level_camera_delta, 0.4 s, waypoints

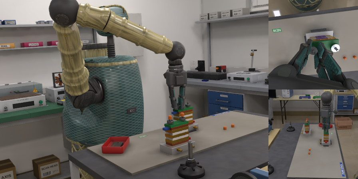R 173 278 1338, 1 100 1, 98 -1 18, 18. Camera 410, -1 15 99, 100 6 0

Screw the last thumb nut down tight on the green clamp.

R501501499501599501482
